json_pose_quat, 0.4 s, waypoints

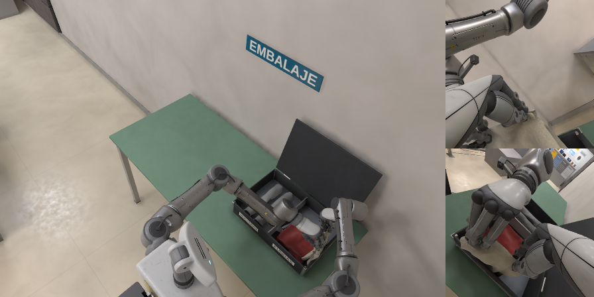R 752 -186 209, 6 -21 -98, -12 97 -21, 0, tips 16 38 135, 25 54 136, 5 55 136, -11 51 132. L 650 -209 203, 14 -53 -84, -12 83 -54, 0, tips 17 -41 135, 26 -52 135, 7 -54 137, -11 -52 132. Base. Camera -144 -363 1603, 47 47 -75, 72 -69 2
{"right": {"position": [0.752, -0.186, 0.209], "rotation": [0.024, -0.066, 0.992, -0.106], "gripper": 0.000, "thumb": [0.016, 0.038, 0.135], "index": [0.025, 0.054, 0.136], "middle": [0.005, 0.055, 0.136], "ring": [-0.011, 0.051, 0.132]}, "left": {"position": [0.650, -0.209, 0.203], "rotation": [0.050, -0.075, 0.956, -0.279], "gripper": 0.000, "thumb": [0.017, -0.041, 0.135], "index": [0.026, -0.052, 0.135], "middle": [0.007, -0.054, 0.137], "ring": [-0.011, -0.052, 0.132]}, "base": [0.000, 0.000, 0.000]}

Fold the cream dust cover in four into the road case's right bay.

{"right": {"position": [0.752, -0.174, 0.202], "rotation": [0.023, -0.060, 0.992, -0.107], "thumb": [0.020, 0.071, 0.122], "index": [0.020, 0.036, 0.127], "middle": [0.005, 0.045, 0.131]}, "left": {"position": [0.649, -0.195, 0.195], "rotation": [0.047, -0.069, 0.960, -0.269], "thumb": [0.021, -0.074, 0.120], "index": [0.021, -0.037, 0.129], "middle": [0.006, -0.043, 0.131]}}
